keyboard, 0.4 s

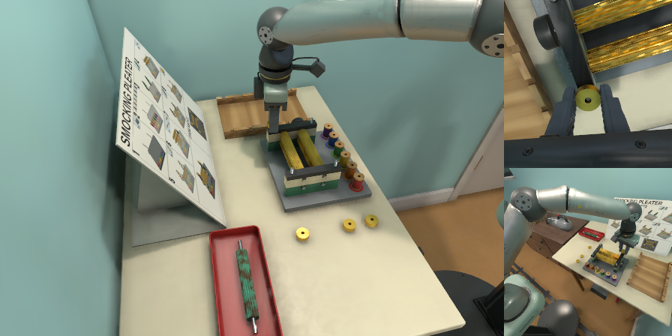R 44 513 660, 0 100 0, 0 0 -100, 25. Camera 612, -1 71 71, 100 1 0

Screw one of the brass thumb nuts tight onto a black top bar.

> r1 q51 z15
